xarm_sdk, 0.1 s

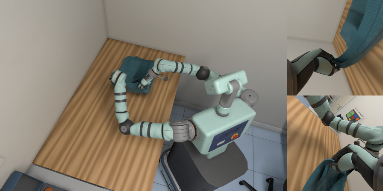R 469 275 1018, 14 13 -98, -21 97 10, 1, tips 13 34 103, 17 48 105, 4 48 104. L 615 440 1017, 28 42 -87, -87 50 -4, 0, tips 13 -38 103, 19 -48 105, 4 -42 103. Base. Camera -194 636 2061, 48 -27 -83, -42 -91 5
right.set_servo_cartesian([468.9, 275.1, 1017.7, 174.0, 9.7, -169.0])
right.set_gripper_position(9)
right.move_thumb(13.4, 34.3, 102.9)
right.move_index(17.4, 47.5, 104.9)
right.move_middle(3.6, 47.9, 104.4)
left.set_servo_cartesian([615.0, 439.7, 1016.7, -177.6, 30.0, -118.6])
left.set_gripper_position(0)
left.move_thumb(13.4, -37.8, 102.7)
left.move_index(18.7, -48.3, 105.3)
left.move_middle(4.2, -41.9, 102.8)
base.move(0.0, 0.0, 0.0)

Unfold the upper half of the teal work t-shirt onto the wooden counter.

right.set_servo_cartesian([475.9, 262.5, 1017.4, 174.0, 9.7, -170.4])
right.set_gripper_position(0)
right.move_thumb(13.6, 39.4, 101.0)
right.move_index(16.9, 42.6, 103.0)
right.move_middle(3.8, 46.9, 104.0)
left.set_servo_cartesian([627.2, 422.5, 1016.7, -177.6, 29.9, -120.1])
left.move_thumb(15.1, -52.5, 95.7)
left.move_index(16.9, -35.2, 100.0)
left.move_middle(3.4, -40.8, 102.1)
base.move(0.0, 0.0, 1.4)
